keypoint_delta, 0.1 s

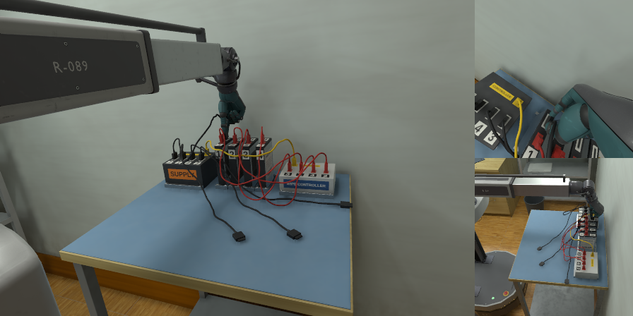R -58 204 935, -21 95 -25, 33 30 89, 0, tips 14 38 123, 17 63 122, 7 32 71, -8 28 64, -17 31 56. Base. Camera 386, -3 31 95, 100 9 0

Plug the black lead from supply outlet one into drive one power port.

R501506501498497494501500502t506535480i504471489m500500500r500500498l501500501 B500500500
